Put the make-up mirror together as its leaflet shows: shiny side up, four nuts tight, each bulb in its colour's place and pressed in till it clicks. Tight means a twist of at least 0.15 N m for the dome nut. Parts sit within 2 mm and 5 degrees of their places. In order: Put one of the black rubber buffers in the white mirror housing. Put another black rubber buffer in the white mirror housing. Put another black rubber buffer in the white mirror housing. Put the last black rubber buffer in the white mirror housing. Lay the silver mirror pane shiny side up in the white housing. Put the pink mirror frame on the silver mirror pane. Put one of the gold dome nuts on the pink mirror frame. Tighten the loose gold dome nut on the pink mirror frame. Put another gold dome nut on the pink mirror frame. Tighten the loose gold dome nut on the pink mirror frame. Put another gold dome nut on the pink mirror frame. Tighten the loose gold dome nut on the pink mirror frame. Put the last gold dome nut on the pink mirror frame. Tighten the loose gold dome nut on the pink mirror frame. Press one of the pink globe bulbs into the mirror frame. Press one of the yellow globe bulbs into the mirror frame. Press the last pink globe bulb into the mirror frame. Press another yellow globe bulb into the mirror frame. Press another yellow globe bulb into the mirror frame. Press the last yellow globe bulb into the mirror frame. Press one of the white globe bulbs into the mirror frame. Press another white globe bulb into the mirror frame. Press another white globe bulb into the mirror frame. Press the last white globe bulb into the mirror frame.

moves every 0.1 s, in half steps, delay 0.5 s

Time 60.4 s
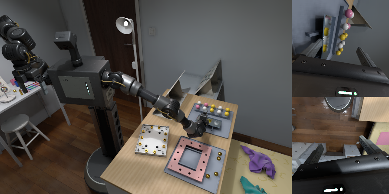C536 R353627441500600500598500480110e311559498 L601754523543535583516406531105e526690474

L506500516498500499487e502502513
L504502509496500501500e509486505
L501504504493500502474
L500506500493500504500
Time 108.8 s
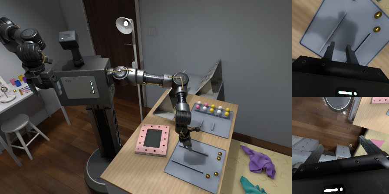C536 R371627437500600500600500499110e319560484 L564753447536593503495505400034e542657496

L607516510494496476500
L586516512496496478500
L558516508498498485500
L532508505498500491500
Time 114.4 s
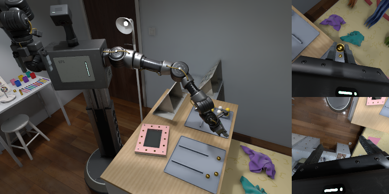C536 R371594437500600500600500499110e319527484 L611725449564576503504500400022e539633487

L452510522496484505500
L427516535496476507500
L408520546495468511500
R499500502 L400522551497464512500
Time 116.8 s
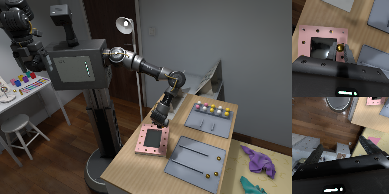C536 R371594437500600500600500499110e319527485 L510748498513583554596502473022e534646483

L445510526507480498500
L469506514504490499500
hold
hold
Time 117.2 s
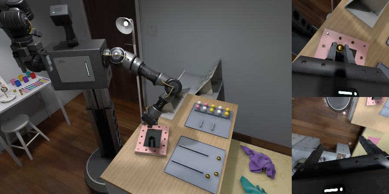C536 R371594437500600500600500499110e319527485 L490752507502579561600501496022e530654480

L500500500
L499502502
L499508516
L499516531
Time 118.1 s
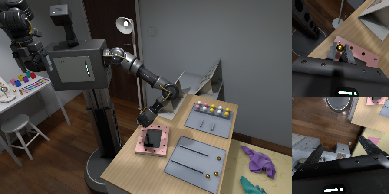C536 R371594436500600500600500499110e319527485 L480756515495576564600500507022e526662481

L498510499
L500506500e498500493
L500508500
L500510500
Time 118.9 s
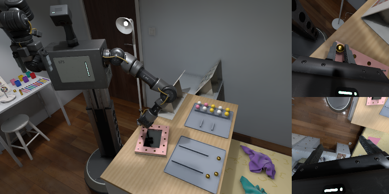C536 R371594437500600500600500499110e319527485 L480765522495576564600500507022e524667483

hold
L502504501500522500500
L504504501500546500500
L504504501498556499500
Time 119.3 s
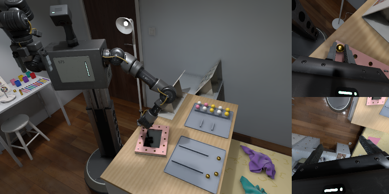C536 R371594437500600500600500499110e319527485 L480766522495576565600500507022e523668483

L504504499500556500500e441536450
L502504499500556500500e431532437
L504504499500558500500e421530434
L502504499500558500500e416534445
L502504499499556502500e410534451
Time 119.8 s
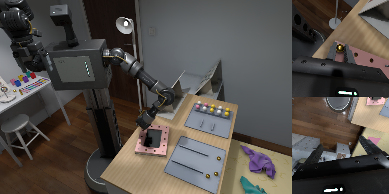C536 R371594437500600500600500499110e319527485 L480766522509576564599500487022e517673478

L502504499499558502500e404536458
L502504499499558502500e395536466
L502504499499556502500e394538478
L502504499500552500500e396534487
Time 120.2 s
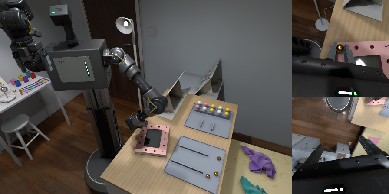C536 R371594437500600500600500499110e319527485 L481766521531576557588500453022e506678468

L502504499500534500500
L502504499501514502515
L500504500501502502511
hold
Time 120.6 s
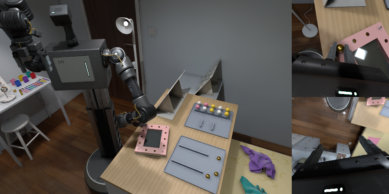C536 R370594437500600500600500499110e319527485 L481766521553576537558500418022e480687458

hold
hold
L500498500
hold
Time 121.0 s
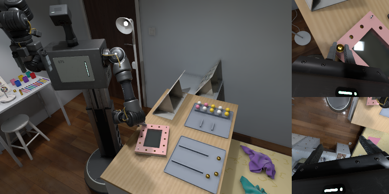C536 R370594437500600500600500499110e319527484 L481766521559576526540500408022e471690457

hold
hold
L499504502496478507500e542478491
L497506503489456516500
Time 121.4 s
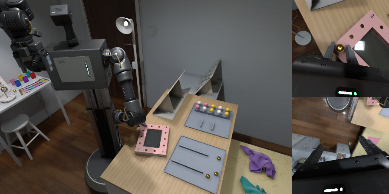C536 R371594437500600500600500499110e319527485 L482767521559577526540500408033e472690457

L496504501486446521500e645446523
L496502501486446521500e665448564
L498502499482446518500e660448589
L499502498479444517500
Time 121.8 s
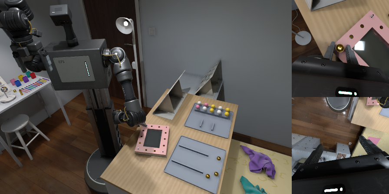C536 R371594437500600500600500499110e319527485 L482767520559577526540500408033e472689457

L497502497477444514500
L495502495478446512500
L496500493476446512500
L497500495474444509500
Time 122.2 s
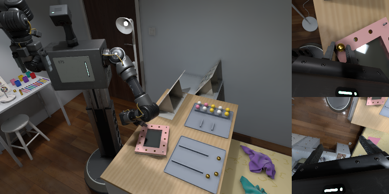C536 R371594436500600500600500499110e319527485 L480767521538585536568500427033e497680462

L501502498476444506500
L500502500476446506500
L500500500474446503500
L501500498473446499500
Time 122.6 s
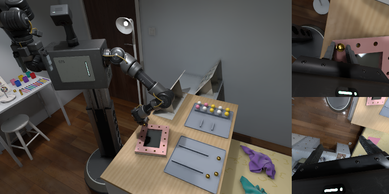C536 R371594437500600500600500499110e319527485 L480768520514594532593499463033e524666482

L501500498474444495500e510498546
L501500498477448493500
L500500500485466496500
hold
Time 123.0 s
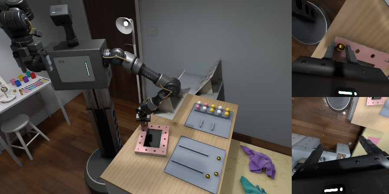C536 R371594437500600500600500499110e319527485 L480769520500598518600500502033e532659496

hold
hold
hold
L500500500500492500500
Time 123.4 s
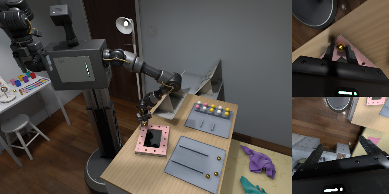C536 R371594437500600500600500499110e319527485 L480769520500600503594499535033e534659503

L500500500500456500500
L500500500500418500500
L499500502500396500500
L500500500498400499500e500500508
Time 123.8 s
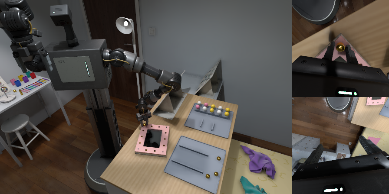C536 R371594437500600500600500499110e319527485 L480769520500600500592500540033e533660505

L500500500500434500500
hold
L500500500500496500500
L500500500
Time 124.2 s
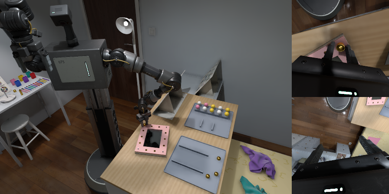C536 R371594437500600500600500499110e319527485 L480769520500600500576500565033e534660506

L500500500500500500479
hold
hold
hold
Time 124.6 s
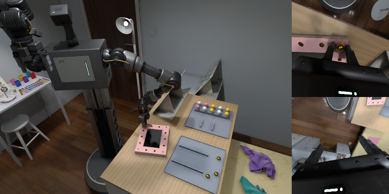C536 R371594437500600500600500499110e319527484 L480769520500600500536500593033e534660507

hold
hold
hold
hold
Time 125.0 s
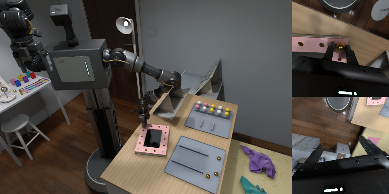C536 R371594437500600500600500499110e319527485 L480769520500600500536500593023e534660507

L498500499500544500500
L498500499500590500500
L500500500500610500500
L500500500500610500500e498504485
L500500500500610500500
L500500500500610500500
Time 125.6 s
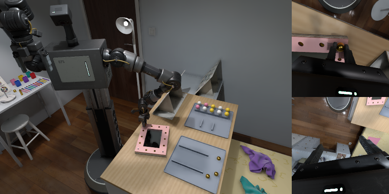C536 R371594437500600500600500499110e319527485 L480769520500600500546500589022e534660507

L500500500500612500500e496502486
L500500500500610500500
L500500500500610500500
L500500500500610500500e501500502
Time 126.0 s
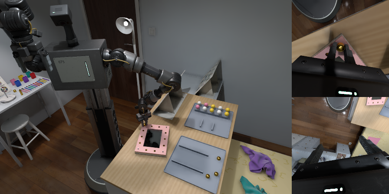C536 R371594437500600500600500499110e319527485 L480769520500600500596500529022e533660504

L500500500500610500500
L500500500500610500500
L500498500500610500500e501498502
L500498500500612500500
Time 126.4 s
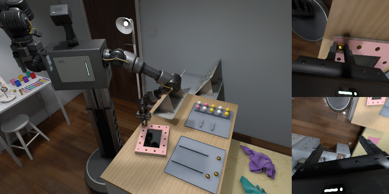C536 R371594437500600500600500499110e319527485 L480769520500600500587500451022e533661502

L500498500500612500500
L500498500500610500500e501498502
L500498500500610500500
L500498500500610500500
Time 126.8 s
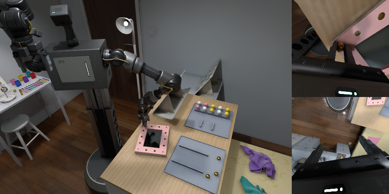C536 R371594437500600500600500499110e319527485 L480769520500600500527500404022e533661502

L500498500500612500500
L500498500500610500500e501498504
L500498500500610500500
L500498500500610500500
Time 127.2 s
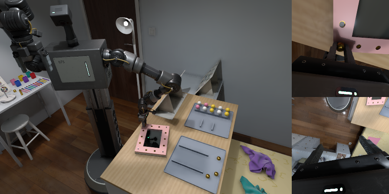C536 R371594437500600500600500499110e319527485 L480769520500600500449500414022e533661503

L500498500500612500500e501498502
L501498498500612500500
L500498500500610500500
L500498500500610500500e499500502
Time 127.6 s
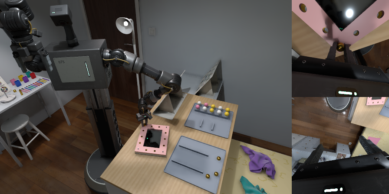C536 R371594437500600500600500499110e319527485 L480769520500600500403500476022e533661503

L500498500500610500500
L498498499500604500500
L498498499500568500500
L498498499500526500514
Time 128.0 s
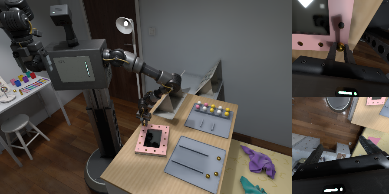C536 R371594437500600500600500499110e319527485 L480769520500600500416500554022e533661502

L498498499500504500511
hold
L500498500
hold
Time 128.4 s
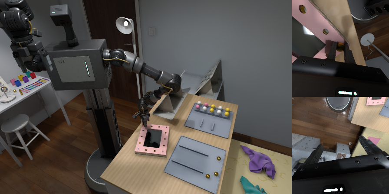C536 R371594437500600500600500499110e319527485 L480769520500600500468500595022e533661502

hold
hold
hold
hold
